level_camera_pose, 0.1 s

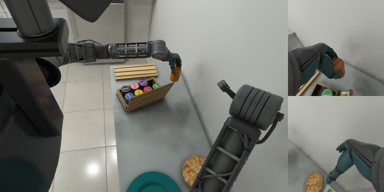R 337 459 274, 4 99 10, 92 -7 39, 96, tips 15 -12 123, 21 106 124, 4 106 125, -13 107 122. L 247 712 755, 37 91 -19, -46 0 -89, 47, tips 15 -14 124, 24 -76 125, 6 -77 125, -10 -43 56. Base. Camera 943, 7 79 61, 100 -8 0
R584615318504599510592493539096t500500500i500500500m500500500r500500500 L562678439537591481454500411047t500500500i500500500m500500500r500500500 B500500500

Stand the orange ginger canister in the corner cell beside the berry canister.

R584615318504599509592493539096 L549680446539591486466500406032t501485498i499507499m500508498
